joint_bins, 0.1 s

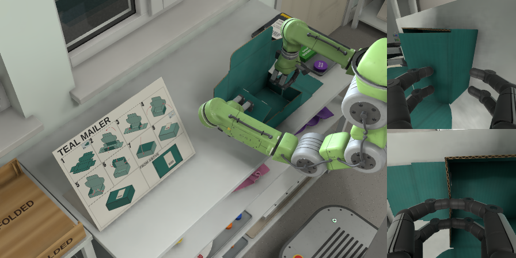R joints -13 -15 72 42 41 -122 -35, 497 -103 65, 3 0 -100, 0 100 0, 0, tips 18 -8 130, 18 3 129, -18 6 129, -18 -5 128. L joints 17 -13 50 63 89 -126 -51, 496 143 86, 14 -69 -71, 1 72 -69, 59, tips 18 37 138, 18 -38 139, -18 -38 138, -18 38 139. Torso joints 707. Base. Camera -204 1071 1370, 46 -46 -76, -71 -70 0

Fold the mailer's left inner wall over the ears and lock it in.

128 128 128 128 128 128 128 0 128 128 128 128 128 128 128 128 128 128 128 128 118 126 128 133 112 133 131 134 128 128 127 128 128 128 128 129 127 128 127 127 128 128 128 128
